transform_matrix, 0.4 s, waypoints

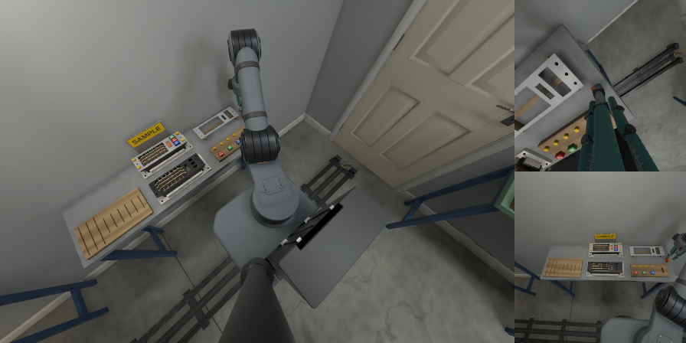R 594 -287 51, 0 1 -100, 12 -99 -1, 32. Base. Camera -13 129 799, 32 -27 -91, -64 -77 0
matrix: 0.993 0.120 -0.004 0.594 0.120 -0.993 0.006 -0.287 -0.003 -0.006 -1.000 0.051; gripper: 0.032
base: 0.000 0.000 0.000

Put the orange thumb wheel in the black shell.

matrix: 0.994 0.112 -0.004 0.590 0.112 -0.994 0.006 -0.282 -0.003 -0.006 -1.000 0.030
